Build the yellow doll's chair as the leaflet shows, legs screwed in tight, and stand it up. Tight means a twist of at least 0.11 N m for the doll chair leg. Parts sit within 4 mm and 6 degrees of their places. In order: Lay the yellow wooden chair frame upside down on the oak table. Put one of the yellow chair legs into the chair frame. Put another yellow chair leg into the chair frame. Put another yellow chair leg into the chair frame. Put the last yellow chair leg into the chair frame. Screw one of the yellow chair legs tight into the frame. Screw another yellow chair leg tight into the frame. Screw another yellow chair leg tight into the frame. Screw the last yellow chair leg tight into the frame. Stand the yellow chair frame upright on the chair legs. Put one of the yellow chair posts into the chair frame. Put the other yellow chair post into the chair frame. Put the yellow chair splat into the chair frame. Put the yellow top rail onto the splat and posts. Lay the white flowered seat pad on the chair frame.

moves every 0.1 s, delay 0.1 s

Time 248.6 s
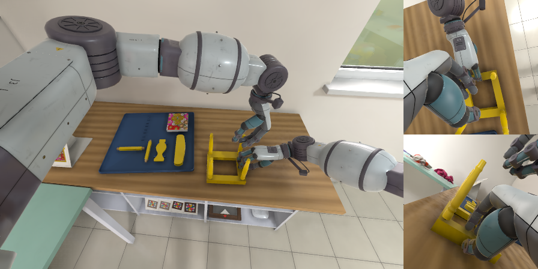C546 R551659358443582504418443503018t521538653i530577654m505577654e648578272 L538614355441578480428438470026t522466653i533419655m509419655e442531343 E506546

L502501487516457501500e499483498
L504502487516457498500e500485498
L505502488517458496500
Rm500496499 L505503489517458494500
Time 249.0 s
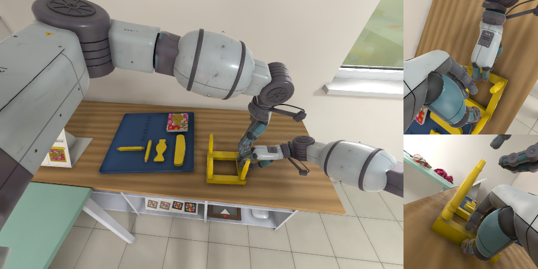C546 R551659359443582504418443504018t521538653i530577654m506577655e648579272 L539615349459584466464450421026t522466653i533419655m509419655e441524342 E506546

L506501490517459492500e502495500
L506501491517460490500e504496500
L506502491516461488500e506500500
L505504492514466489500
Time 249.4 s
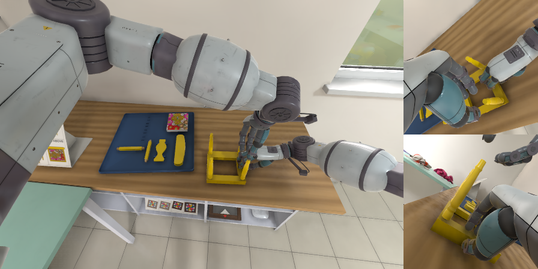C546 R551659358443582504418443504018t521538653i530577654m506577654e648579272 L543616344490595472513473405026t522466653i533419655m509419655e442522342 E506546

L504511494511475492500
L503516497506485495500
L502514500
L500510501501499500500
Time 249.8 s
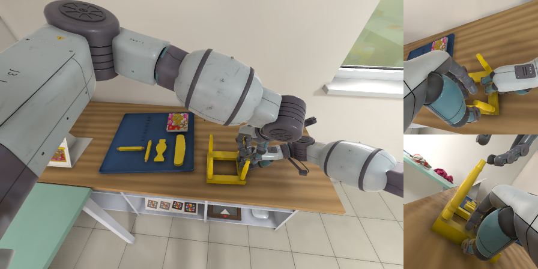C546 R551659359443582504418443504018t521538653i530577654m506577654e648579272 L545620343508598484541482410026t522466653i533419655m509419655e445526342 E506546

hold
hold
hold
hold
L501504501
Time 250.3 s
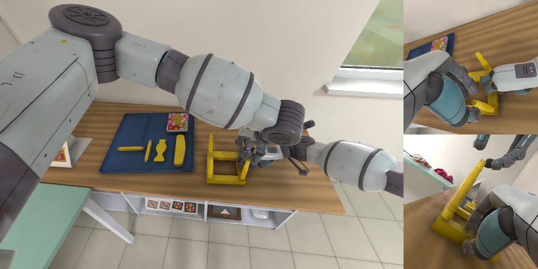C546 R551659359443582504418443504018t521538653i530577654m506577654e648579272 L545622343507599485541483410026t522466653i533419655m509419655e445527343 E506546

Rm500496499 L500509501500500501500
L500514501e504505501
L501517501500500500500e503507501
L501515501e501508501
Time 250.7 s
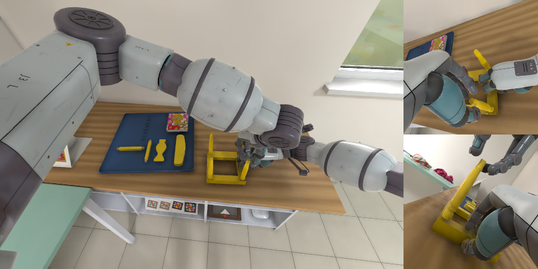C546 R551659358443582504418443504018t521538653i530577654m506577654e648578272 L545626342507599485541483410026t522466653i533419655m509419655e446528342 E506546

L500510501e501506500
Rm500495500 L499505501e499503500
L500502501e499501500
Le500500500
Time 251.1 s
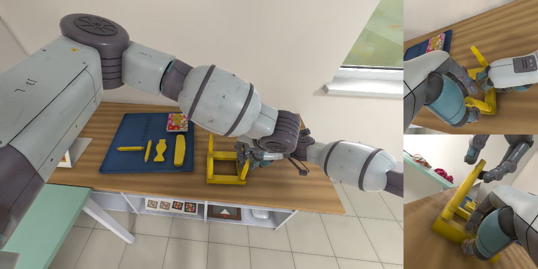C546 R551659358443582504418443504018t521538653i530577654m506577654e648579272 L545629343507599485541483410026t522466653i533419655m509419655e447531343 E506546

Lt500498500i500502500m500502500
Lt500494500i500505500m500506500
hold
Lt500495500i500505500m500506500
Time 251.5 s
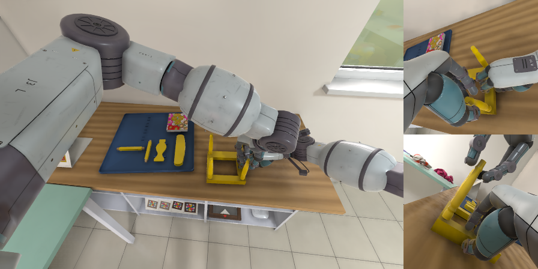C546 R551659358443582504418443504018t521538653i530577654m506577655e648579272 L545629343507599485541483410020t522462654i534422655m509422655e447531343 E506546

Lt500495500i500505500m500506500
Lt499495500i500505500m500506500
L500501501t499495500i500505500m500506500
Lt500500499i500505500m500506500
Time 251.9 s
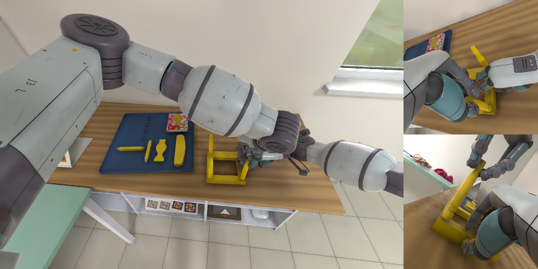C546 R551659358443582504418443504018t521538653i530577654m506577655e648579272 L545629343507599485541483410008t522457654i534428655m509429655e447531343 E506546

Lt500500499i500505500m500501499
Lt500497499i500502500m500502499
Lt500489498i499502499m500504498
Lt501485496i499504498m500507497
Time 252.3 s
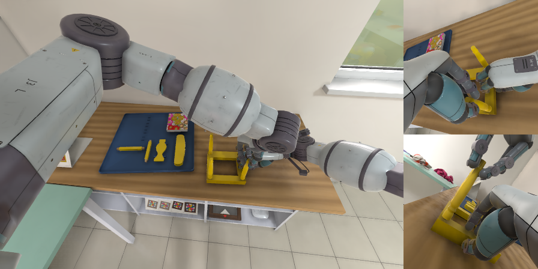C546 R551659358443582504418443504018t521538653i530577654m506577655e648579272 L545629343507599485541483410006t522458653i534432655m509431655e447531343 E506546

hold
Li499505498m499508496
hold
Rm500496499 L501501501499500499500
hold
L500501501
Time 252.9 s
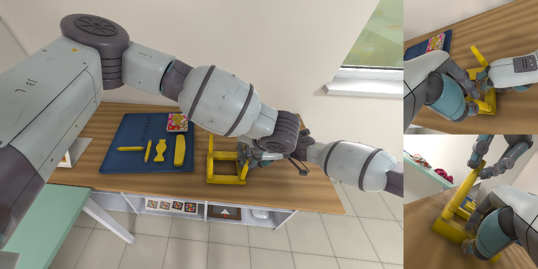C546 R551659358443582504418443504018t521538653i530577654m506577654e648579272 L545629343507599485541483410004t522456653i534432655m509430655e447531343 E506546

L500501501500504500500
L501501501499524500500e485492500
Rm500496500 L502501501499546500500e473485498
L501501501499557500500t500487496i499505498
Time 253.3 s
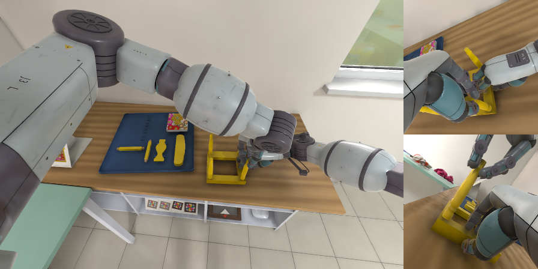C546 R551659358443582504418443504018t521538653i530577654m506578654e648578272 L545629342503598483519483403004t522456653i534432655m509431655e444529343 E506546

L501501501499559500500t499485495i498507497m500509496e464486496
L500501500499555499500t499483495i498508497e469487495
Rm501496500 L501501500499550499500t499483494
Rm501496500 L501501500498545499500m499509496e483488496
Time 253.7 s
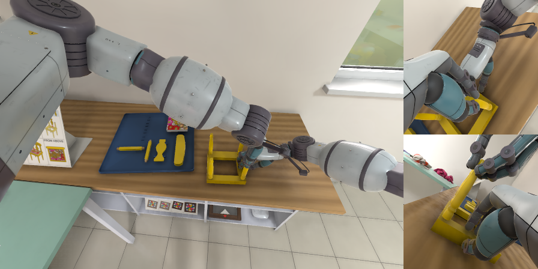C546 R551659358443582504418443504018t521538653i530577654m505577655e648579272 L545629342489598487443483420003t524454653i534431655m509431655e433523341 E506546

L500501500498539499500e494479496
L500501500498534499500
L500501501498531500500
L500501501498530500500e502493499
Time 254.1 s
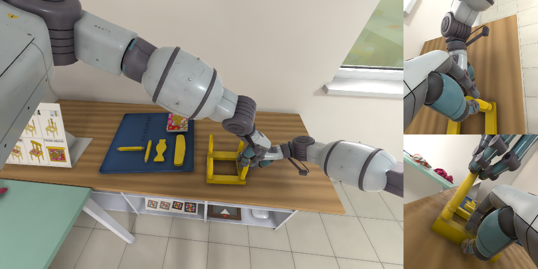C546 R551660359443582504418443504018t521538653i530577654m506578655e648579272 L545629343484599494409483462002t525454653i534431655m508433655e429516340 E506546

L500501501498530500500
Rm500496499 L501501500498530500500e491524503
L501501500498530500500e484549505
L500501500499531501500e484564504
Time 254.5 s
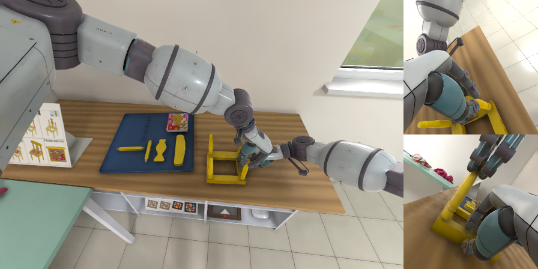C546 R551659359443582504418443504018t521538653i530577654m506578655e648579273 L545629343483599502402483504001t525454653i534431655m508434654e429518340 E506546

L499500500499535501500e493561502
L500501500498539501500
Rm499496500 L500501500498542501500t497486495i498508497m500506497
L499501500499546501500t497484495i498509497e526516503
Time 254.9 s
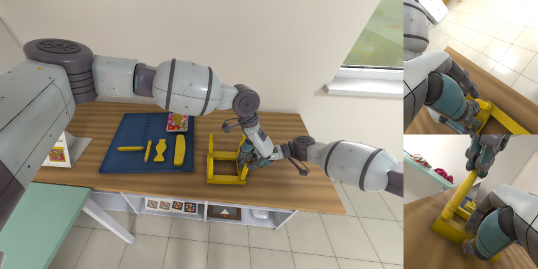C546 R551659358443582504418443504018t521538653i530577654m506578654e648578272 L545629343486599510417483553001t525454653i534431655m508433654e425541341 E506546

L499501500499550501500
L499501500500555502500e539506504
L499501500500559502500e543501503
L499501501500560502500
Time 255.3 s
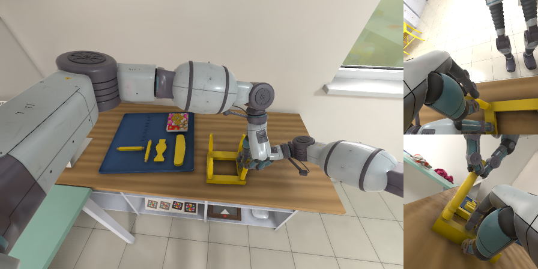C546 R551659358443582504418443504018t521538653i530577654m505578654e648578272 L545629343498598517476483595001t524454653i534431655m508433654e437547342 E506546

Rm501495499 L499501501500561503500e541493501
Rm501495499 L499501501501561503500e538487500
L499501502501561502500e532484500
L499501502501561502500
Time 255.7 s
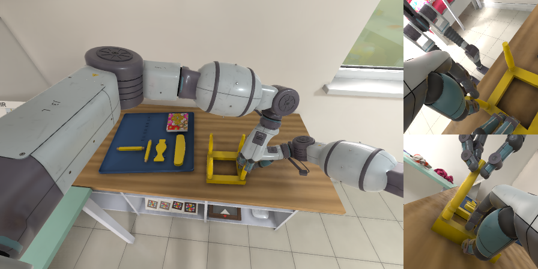C546 R551659358443582504418443504019t521538653i530577654m506578655e648579272 L545629343512598513559482579001t524454653i534431655m508433654e452545343 E506546

Rm500494499 L499501502501558502500t497488496i498507497m500505497e518483499
L500501502502538502500t499495498i499503499m500502499
Lt500501500i500499500m500499500
hold
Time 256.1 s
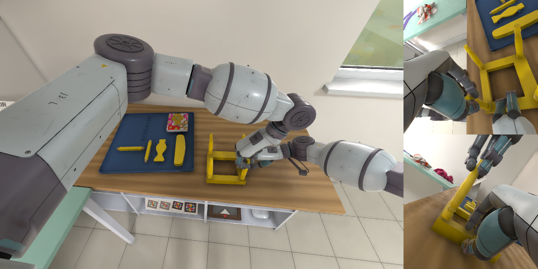C546 R551659359443582504418443504018t521538653i530577654m506578655e648579273 L545630343517598504595482525002t525454653i534430655m508433654e459539343 E506546

Li500499500m500498500
Lt500501500i500499500
Lt500502500i500497500m500496501
Lt499506500i500493500m500490501
Lt498505500m501489501
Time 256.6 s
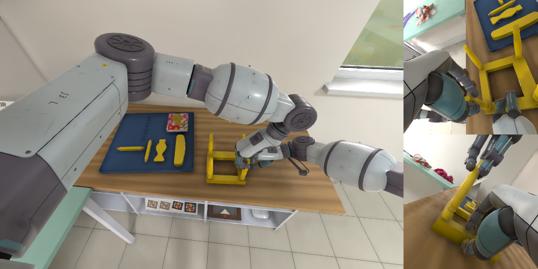C546 R551659358443582504418443504018t521538653i530577654m506578655e648579272 L545630343517598505595483525008t525457654i534427655m508430654e459539342 E506546

Rm501494499 Lt497503500i500497500
L500500501500493500500m501499500
L501500501500471500500i500501500m500502500e496508500
L502500501500451499500
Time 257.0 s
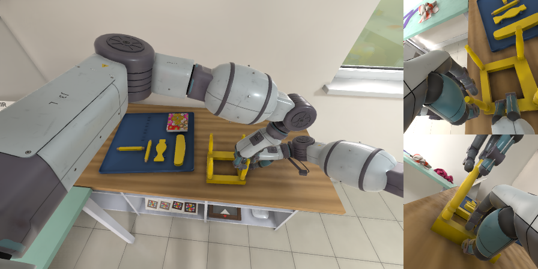C546 R551659359443582504418443504018t521538653i530577654m506578655e648579272 L545630343516598507593483533018t522461654i534423655m509422655e459539342 E506546

Rm500494499 L502500501500442499500t500499500e483516501
L500501501499440499500e476513501
L501501500499439499500
L500502500500438499500e463509500
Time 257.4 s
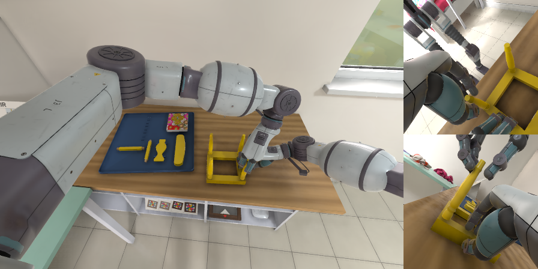C546 R551659358443582504418443504018t521538653i530577654m506578655e648579272 L545629344506598517537482591016t522460654i534423655m509423655e453545343 E506546

L500502501500438499500e459504499
L500500502500440498500e457499498
L501500501500444497500
Rm500494498 L501501501500448498500e461492496
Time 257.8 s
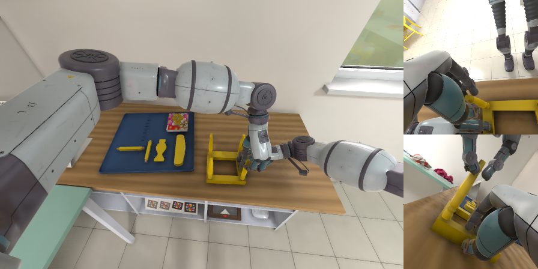C546 R551659358443582504418443504018t521538653i530577654m506578655e648579272 L545629344490598516453481586016t522460654i534423655m509423655e438546342 E506546

L500501501500453498500
L499500500500457498500e472482496
L498502499500460498500
Rm500494499 L499501500501462498500e484477497
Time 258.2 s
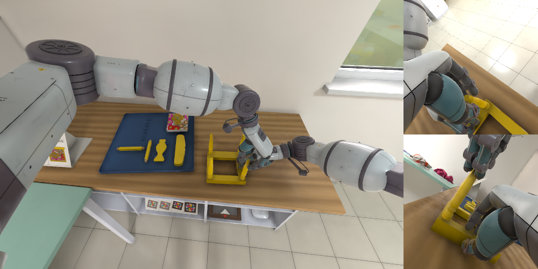C546 R551659358443582504418443504018t521538653i530577654m506577654e648579272 L544630343483598507410481538016t522460654i534423655m509423655e426541341 E506546

L500501501501464498500
L501500501501465498500e489497498
L501500501501465499500e485526497
L500501501501462499500e483553494
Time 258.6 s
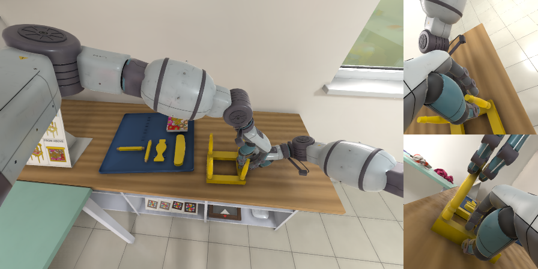C546 R551659358443582504418443504018t521538653i530577654m506578654e648579272 L544629343482598497402482488016t522460654i534423655m509423655e421534340 E506546

L500499504501459499500e488560492
L500500503501457499500t500497500i500504500m500504500e499544495
L502500500502455500500t500494500i500507500m500506500
L503500498502453500500i499502500m500506500
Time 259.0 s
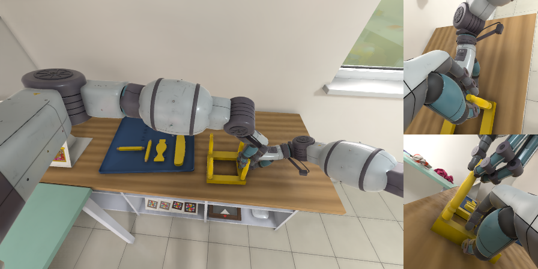C546 R551659358443582504418443504018t521538653i530577654m506577654e648578272 L544629343487598487426482435013t522459654i534424655m509425655e417554337 E506546

L502500498501450500500t499494499i499500499m500506499e527516503
L500501500501446501500t500500499m500506499
L501501500501442501500t501496499i500505499m500503499e542520502
L502501500501440501500t502490497i499509498m500503498
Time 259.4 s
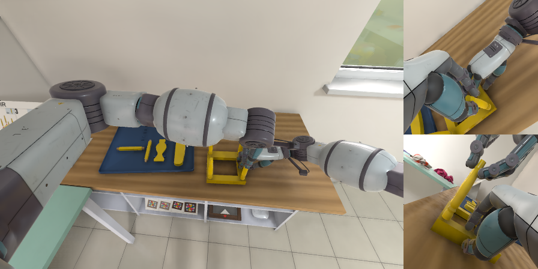C546 R551659358443582504418443504018t521538653i530577654m506577654e648578272 L545629342500598481490482402006t521455653i534426655m509432655e426562338 E506546

L502500499502455502500t502483495i499511497m500505496e536516500
Lt503483494m499507496e520499502
L501501501501511502500e498483504
Rm501494499 L501501502500538501500
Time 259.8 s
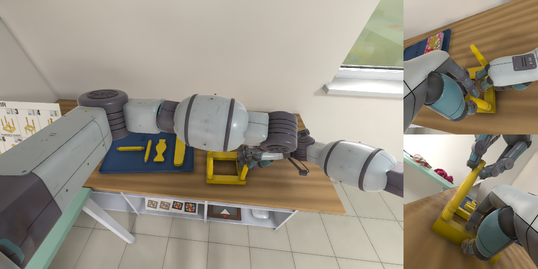C546 R551659358443582504418443503018t521538653i530577654m506577654e648579272 L545630342507598484538483409001t520453653i535429655m508434653e438569338 E506546

L500501502499554501500m500503499e465475502
L500501501499559500500i497509497
L500501502499557500500e463480497
L500501503499552499500
